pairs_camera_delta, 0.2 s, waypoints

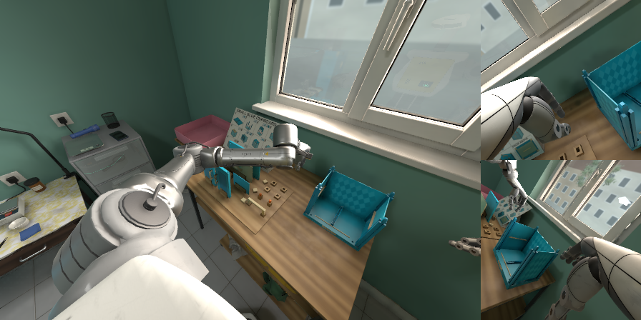R 535 263 368, 5 43 90, 10 -90 42, 104, tips 9 -10 133, 25 112 135, 6 113 135, -11 113 131. L 258 27 698, 13 75 65, -68 54 -49, 5, tips 16 -35 135, 17 -66 136, 7 -47 80, -11 -43 71. Base. Head 42 39. Camera 700, 0 -77 -64

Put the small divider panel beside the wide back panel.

R: position x=+1 y=+0 z=+0 rotation rx=-0.1 ry=+0.1 rz=+0.0 thumb thumb_x=+0 thumb_y=+0 thumb_z=+0 index index_x=+0 index_y=+0 index_z=+0 middle middle_x=+0 middle_y=+0 middle_z=+0 ring ring_x=+0 ring_y=+0 ring_z=+0 | L: position x=-100 y=+4 z=+42 rotation rx=+0.3 ry=-1.0 rz=+1.2 grip=+1 thumb thumb_x=+0 thumb_y=+0 thumb_z=+0 index index_x=+0 index_y=+0 index_z=+0 middle middle_x=+0 middle_y=+0 middle_z=-1 ring ring_x=+0 ring_y=+0 ring_z=+0 | base forward=+0 left=+0 turn_left=+0.0
